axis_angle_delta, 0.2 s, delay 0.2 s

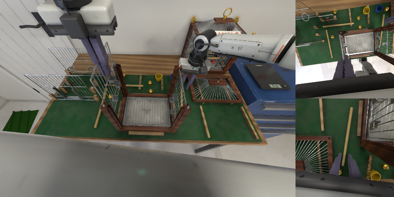R 548 -149 877, 0 0 -100, 4 100 0, 23. L 378 172 1113, 0 -1 -100, 10 -100 1, 3. Base. Head 7 57. Camera 139 9 1349, 54 7 -84, 12 -99 0

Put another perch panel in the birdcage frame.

left position: -0.1 0.0 -6.4; rotation: -0.51 0.86 0.06 0.2; gripper: 0.0
base: 0.0 0.0 0.0
head: -0.1 0.0
